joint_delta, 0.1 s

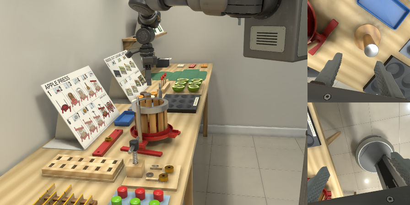R joints 136 35 -115 126 -71 32 -137, 420 -239 444, 0 0 -100, -70 -71 0, 110. L joints 96 16 -118 65 -68 17 22, 633 219 204, -1 0 -100, 88 -47 -1, 58. Torso joints 816. Base. Camera -499 947 511, 80 -53 -29, -56 -82 -5

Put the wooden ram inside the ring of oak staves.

R500499501501501501502500 L460443475382523527458500 B500500500
